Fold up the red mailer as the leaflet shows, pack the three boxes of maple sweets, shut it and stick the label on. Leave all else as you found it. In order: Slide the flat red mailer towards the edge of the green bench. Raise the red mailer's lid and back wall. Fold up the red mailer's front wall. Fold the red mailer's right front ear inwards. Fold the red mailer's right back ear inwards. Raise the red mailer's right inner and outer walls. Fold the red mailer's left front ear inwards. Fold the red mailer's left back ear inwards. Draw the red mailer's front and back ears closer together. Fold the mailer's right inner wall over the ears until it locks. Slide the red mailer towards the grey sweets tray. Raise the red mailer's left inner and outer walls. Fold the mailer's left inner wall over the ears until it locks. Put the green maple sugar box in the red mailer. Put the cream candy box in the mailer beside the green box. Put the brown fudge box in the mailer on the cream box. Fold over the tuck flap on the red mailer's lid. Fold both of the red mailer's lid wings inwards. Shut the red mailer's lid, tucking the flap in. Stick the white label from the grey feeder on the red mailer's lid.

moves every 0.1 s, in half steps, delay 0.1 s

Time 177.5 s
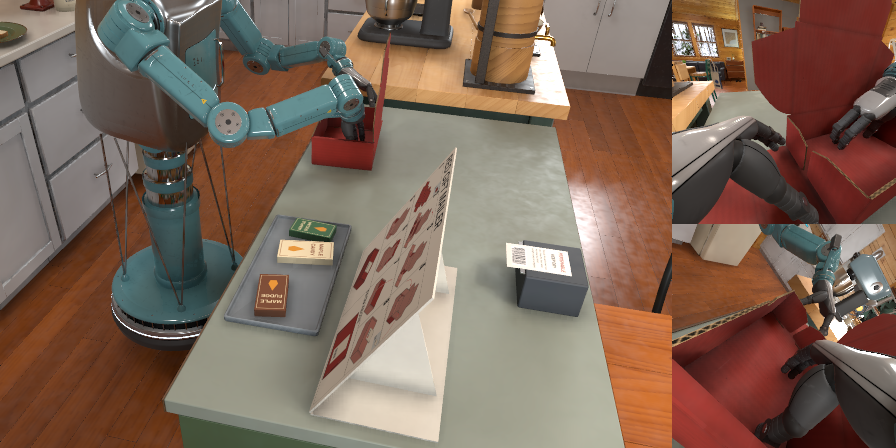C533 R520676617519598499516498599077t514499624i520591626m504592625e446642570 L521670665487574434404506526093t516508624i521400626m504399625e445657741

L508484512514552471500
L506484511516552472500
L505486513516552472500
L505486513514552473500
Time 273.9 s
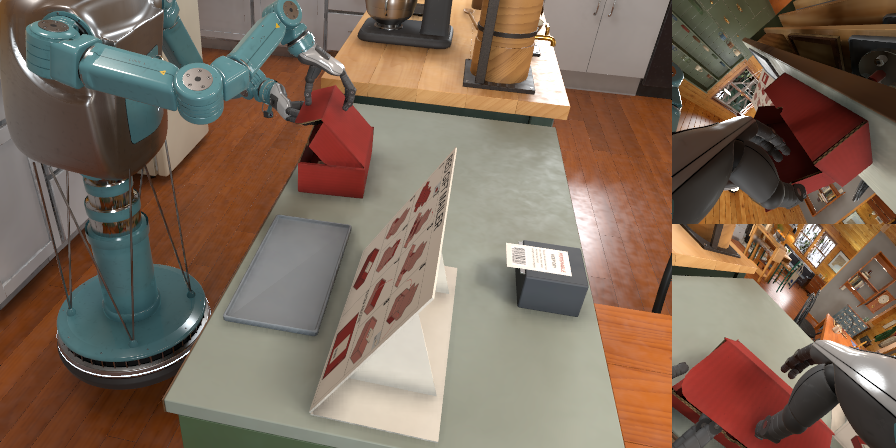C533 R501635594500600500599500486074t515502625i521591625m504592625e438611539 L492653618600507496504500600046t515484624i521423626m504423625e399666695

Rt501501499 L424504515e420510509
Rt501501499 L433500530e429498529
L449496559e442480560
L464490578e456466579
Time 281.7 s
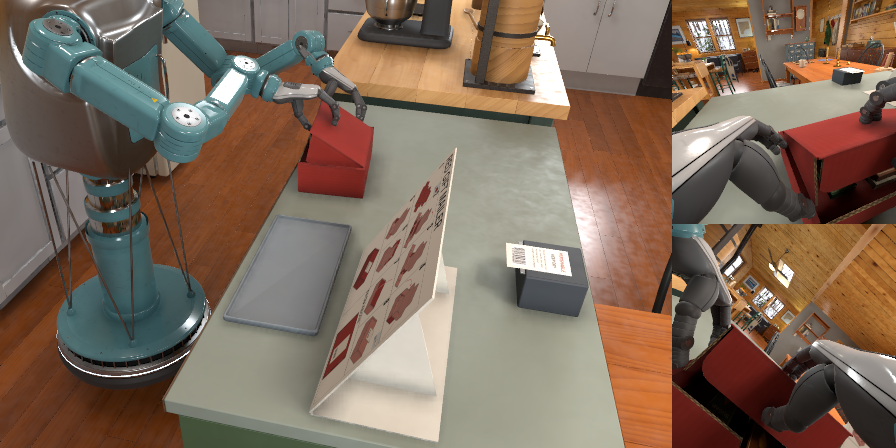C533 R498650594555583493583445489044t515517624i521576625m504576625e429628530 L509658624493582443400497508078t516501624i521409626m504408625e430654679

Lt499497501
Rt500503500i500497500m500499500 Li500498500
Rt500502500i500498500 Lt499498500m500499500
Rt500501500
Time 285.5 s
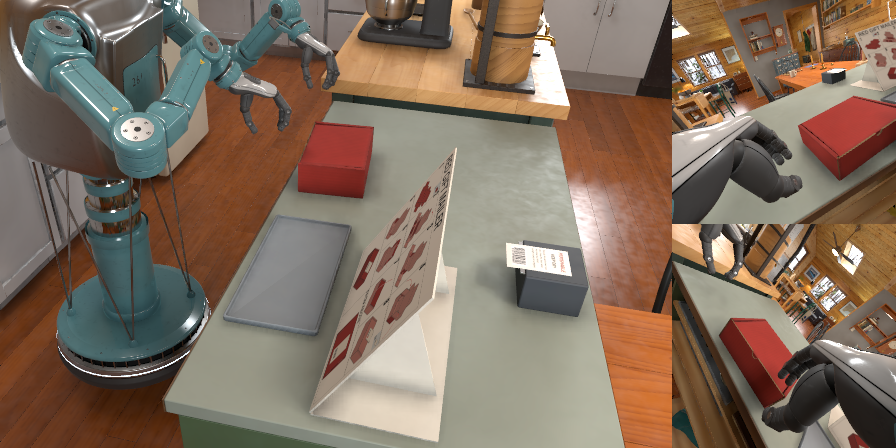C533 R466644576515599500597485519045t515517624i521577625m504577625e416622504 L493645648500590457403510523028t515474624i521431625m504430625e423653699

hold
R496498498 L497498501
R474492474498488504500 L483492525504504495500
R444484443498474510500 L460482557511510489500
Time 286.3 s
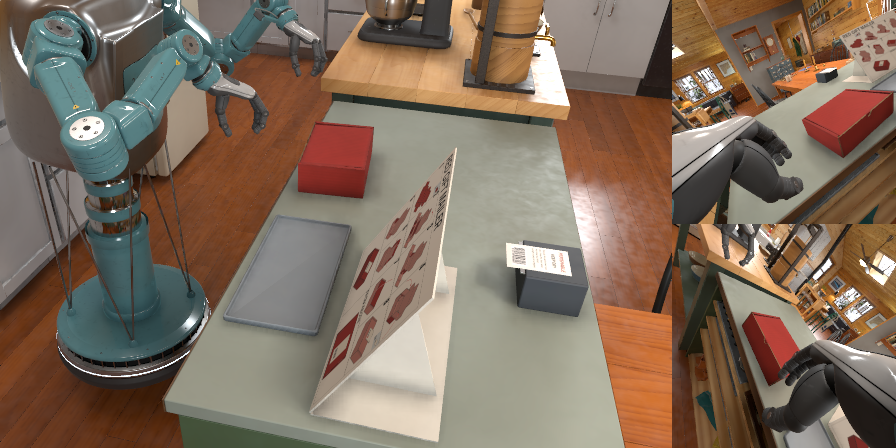C533 R452640562506600500591494540045t515516624i521577625m504577625e400615488 L484640663505594465407517532030t515475625i521431625m504431625e415651711

R462490462499482508500 L440476581517516486500e445492542
R485496485 L441476582517516486500e446492536
R499500497499498502500 L441476583516516487500e449494528
R500500500 L441476583514516487500
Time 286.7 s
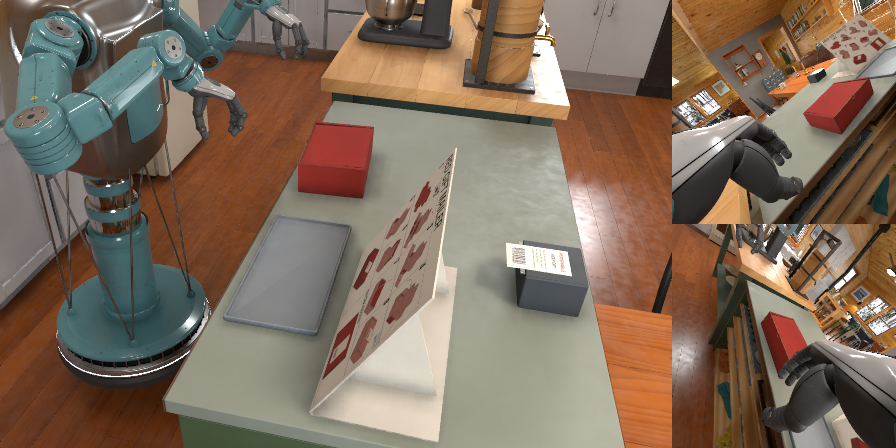C533 R443637554501600500585499553045t515516624i521577625m504577625e386609481 L472635680513596476414523545030t515475625i521431625m504431625e403649720

L447480573514514487500e448490526
L456484562513512490500e451484527
L473488538509508495500e471488518
L489496515
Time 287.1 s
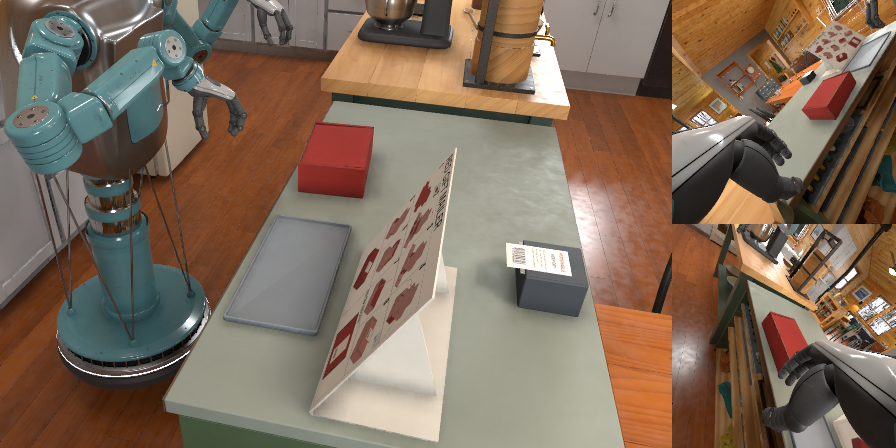C533 R443637554500600500585500553045t515516624i521577625m504577625e386608481 L461630696520597484421526556030t515475625i521431625m504431625e392647726

L499500502
hold
hold
hold
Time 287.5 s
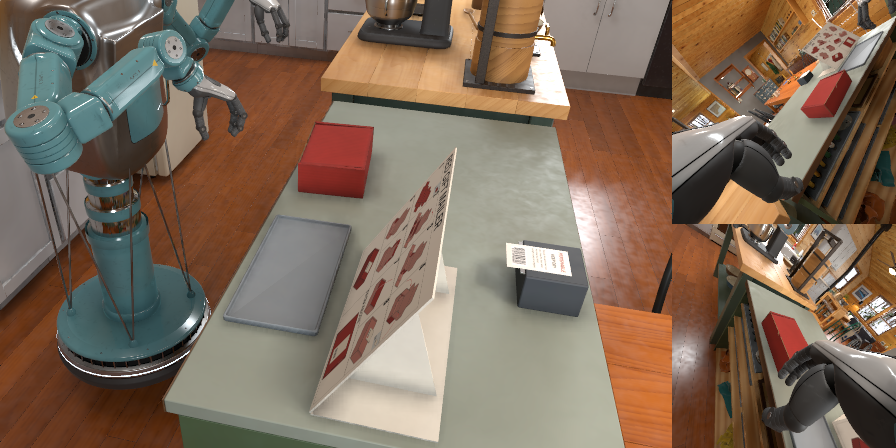C533 R443637554500600500585500553045t515516624i521577625m504577625e386608481 L460630698521597485422526557030t515475625i521431625m504431625e391647726

hold
hold
R499498502
hold
R500500500
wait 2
B501499500
B503496499
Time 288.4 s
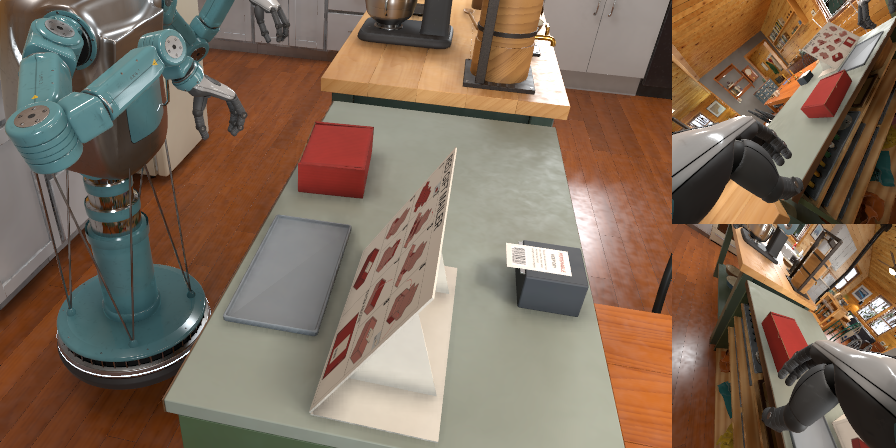C533 R443637554500600500585500553045t515516624i521577625m504577625e386608481 L460630698521597485422526557030t515475625i521431625m504431625e391647726

L500500500 B506490497
B509483495
B512477494
B516471492
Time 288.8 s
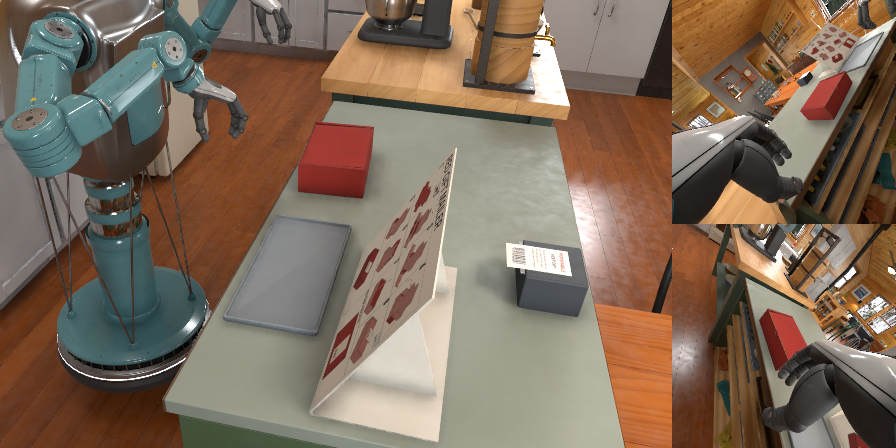C533 R444637549500600500585500552045t515516624i521577625m504577625e387608476 L462630693520597484423526558030t515475625i521431625m504431625e394647722

B519466491
B522461490
B524457488
B527452487
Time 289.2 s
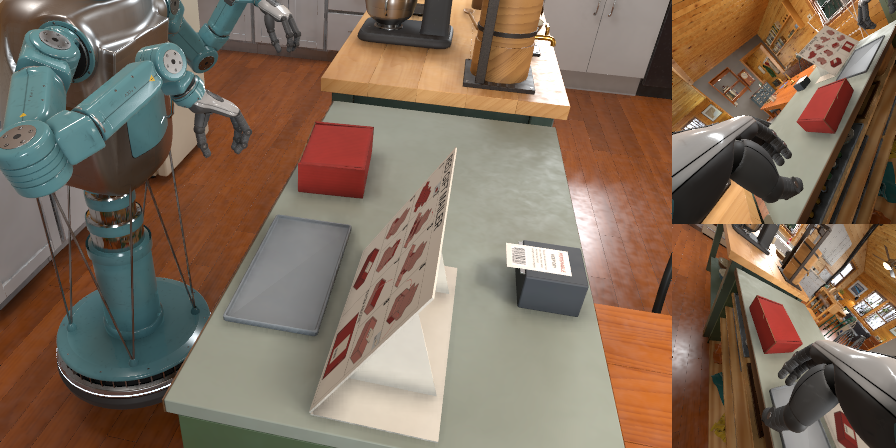C533 R448637531500600500587500550045t515516624i521577625m504577625e389608459 L470630674520597484424526560030t515475625i521431625m504431625e403647705

B529448486
B530445485
B531443484
B532441484
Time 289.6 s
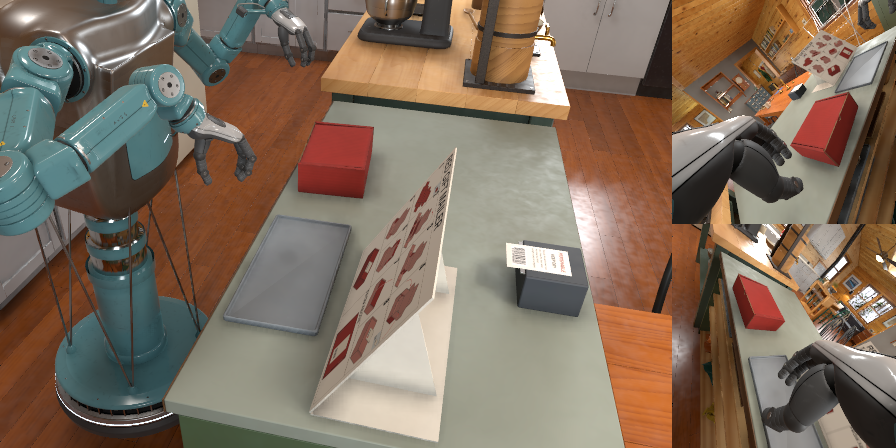C533 R454637502500600500589500546045t515516624i521577625m504577625e392608433 L482630644519597483427526563030t515475625i521431625m504431625e416647678

B533440484
B534439484
B534438483
B534439483
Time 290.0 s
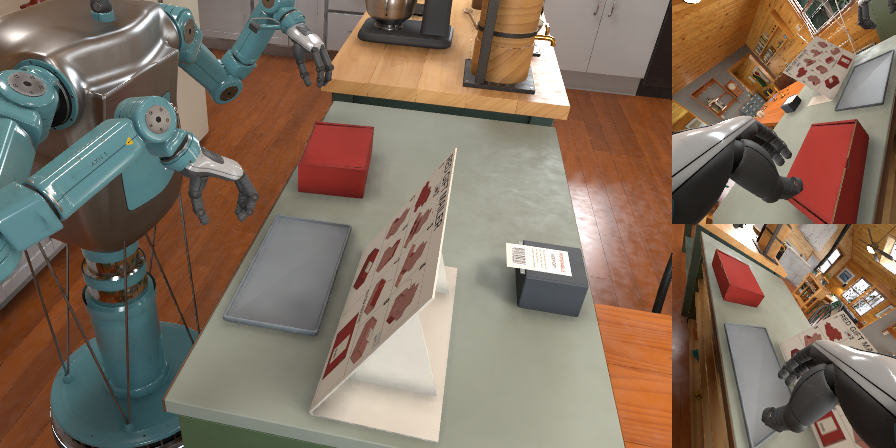C533 R458637468500600500591500541045t515516624i521577625m504577625e393608403 L494630609518597482430526567030t515475625i521431625m504431625e429647646

B533440484
B532442485
B531444485
B530447485
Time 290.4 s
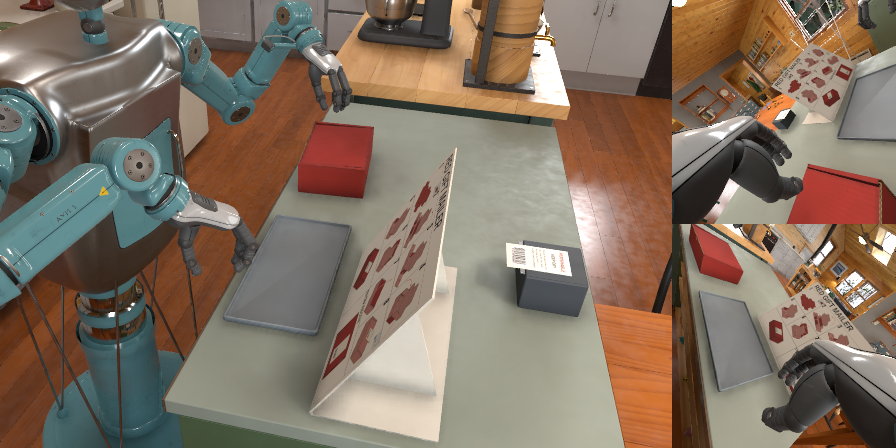C533 R462637430500600500593500536045t515516624i521577625m504577625e393608365 L505630569517597481434525571030t515475625i521431625m504431625e444647606

B528450486
B525454488
B523458489
B520463490
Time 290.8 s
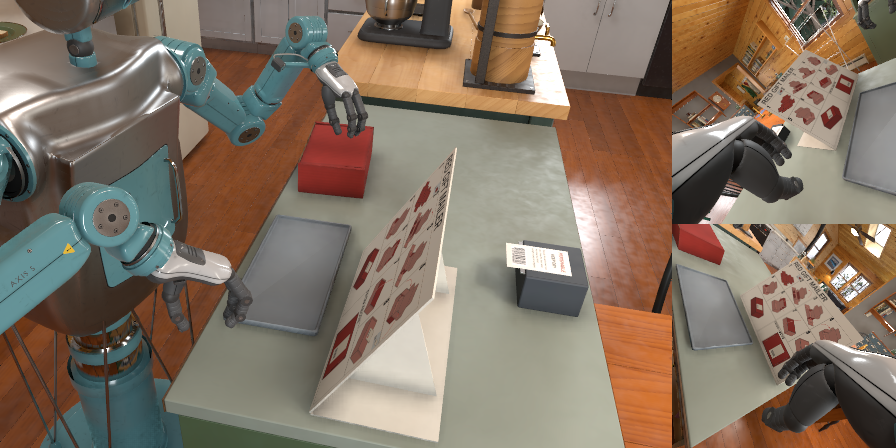C533 R463637405500600500595500533045t515516624i521577625m504577625e391608347 L511630542517597481437525573030t515475625i521431625m504431625e450647585

B518468491
B515474493
B511480494
B508486496
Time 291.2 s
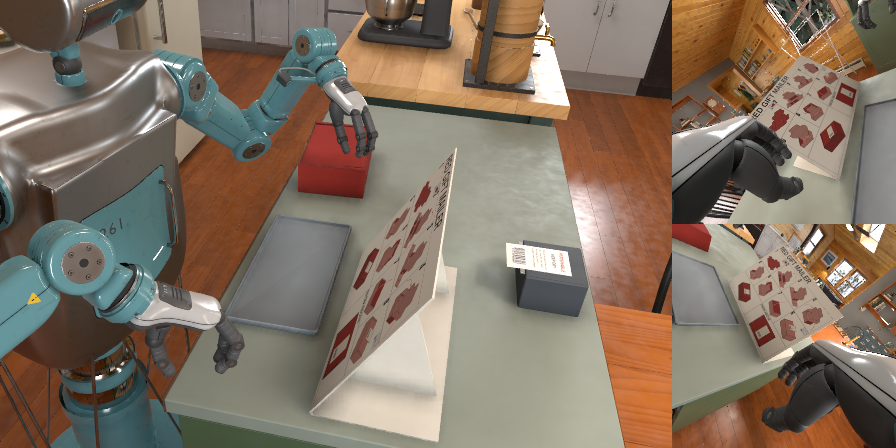C533 R463637387500600500595500530045t515516624i521577625m504577625e390608330 L515630522516597480439525575030t515475625i521431625m504431625e456647567

B505492498
hold
hold
hold
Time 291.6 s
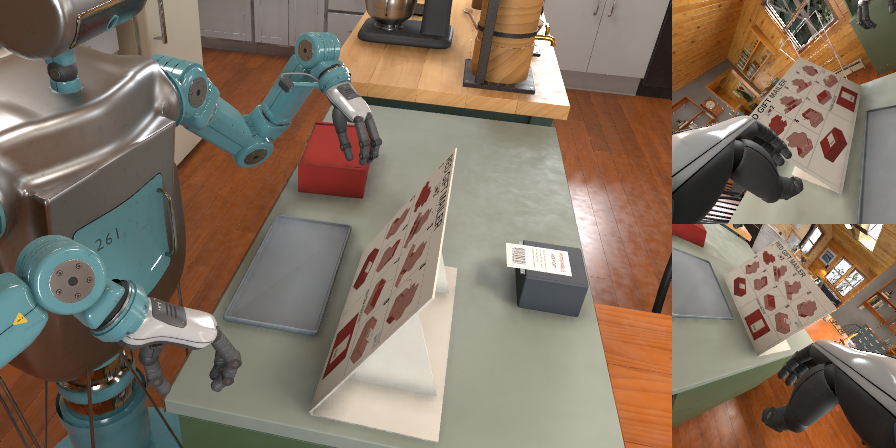C533 R463637381500600500596500529045t515516624i521577625m504577625e389608325 L516630517516597480439525575030t515475625i521431625m504431625e457647562

hold
hold
hold
L530502515490494504500
